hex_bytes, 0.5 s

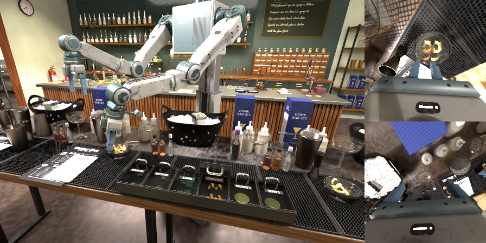R -494 174 878, 0 100 0, 79 0 -61, 110. L -283 344 653, -25 97 -5, 38 5 -92, 27. Camera 407, 0 35 94, 100 -1 0

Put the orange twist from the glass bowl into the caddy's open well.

8008008008008008000008047FA802800800800CB9
